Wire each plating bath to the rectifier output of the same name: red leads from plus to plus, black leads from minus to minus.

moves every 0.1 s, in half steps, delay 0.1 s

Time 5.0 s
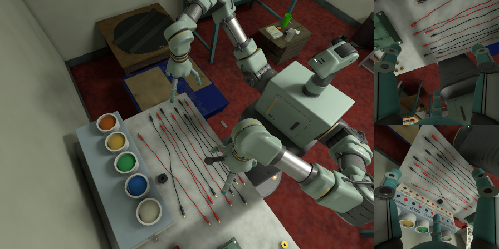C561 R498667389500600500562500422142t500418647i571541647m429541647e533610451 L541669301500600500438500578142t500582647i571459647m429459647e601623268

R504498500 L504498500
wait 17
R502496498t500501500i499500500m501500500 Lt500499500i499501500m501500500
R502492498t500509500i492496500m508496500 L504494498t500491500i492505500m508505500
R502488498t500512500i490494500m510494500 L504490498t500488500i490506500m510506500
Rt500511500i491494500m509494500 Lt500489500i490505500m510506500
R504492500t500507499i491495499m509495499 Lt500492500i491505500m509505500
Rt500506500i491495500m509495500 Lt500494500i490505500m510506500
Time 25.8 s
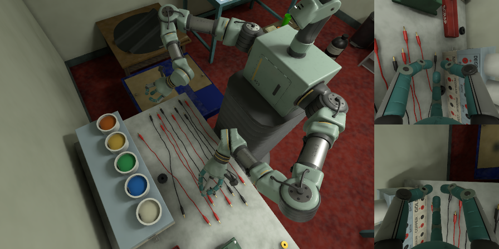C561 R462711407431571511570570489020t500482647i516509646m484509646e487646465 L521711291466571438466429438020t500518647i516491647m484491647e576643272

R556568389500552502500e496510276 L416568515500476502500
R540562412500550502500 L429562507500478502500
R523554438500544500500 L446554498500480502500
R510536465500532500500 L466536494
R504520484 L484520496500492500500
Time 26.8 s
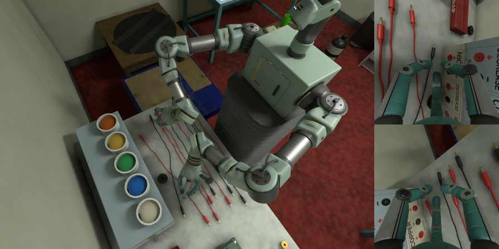C561 R471727387440571537560571463020t500482647i516509646m484509646e486649422 L504727291478571433478429433020t500518647i516491647m484491647e561655285

hold
hold
R500498502 L502498502
hold
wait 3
R487504505502512502500t500502499i497499499m503499499 L493504487498486502500t500498499i497502499m503502499
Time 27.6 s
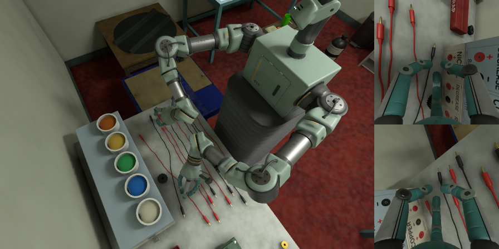C561 R470727387440571537560571463020t500482647i516509646m484509646e485649422 L503727292478571433478429433020t500518647i516491647m484491647e561655285

R473512509504524504500t500505498i495497498m505497498 L485512474496472502500t500495498i494503497m506504497
R461522512506534505500t500502499i498499499m502499499 L478522465494460501500t500498499i498501499m502501499
R459528512506540505500t500503499i496498498m503498498 L474526463492454501500t500497499i496502498m504502498
R463532512508540505500t500498502i502501502m498501502 L477530467492452501500
R469534511507542507500 L481532472492452501500
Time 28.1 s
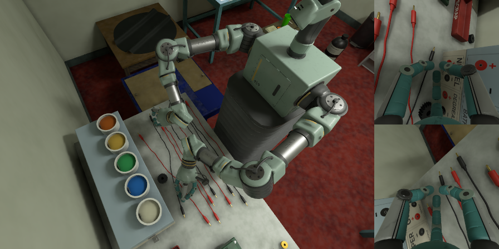C561 R466730389444569546553573457012t500485645i512507645m488507645e486651420 L501730287489569428489427432012t500514645i512493645m488493645e557658290

R473536509507542507500t500498501i503502502 L484536476492452501500t500503501i504498502m496498502
R479538506505540507500m499501500 L488540481492452501500t500503502
R486542503505538507500 L491542487492456501500
R490544503503532506500 L495544493494462501500t500501501
R496542502504522504500 L498540498494474501500
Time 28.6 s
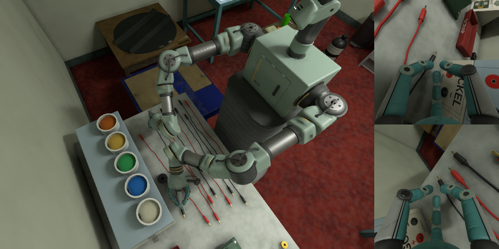C561 R460737391456565563538576448017t500484647i514508647m486508646e489658412 L498737282512565425510424436015t500516646i514492646m486492646e550667303

R500536502 L502534500
R502524500 L504524500
R502516500 L506516501
hold
Li500499501
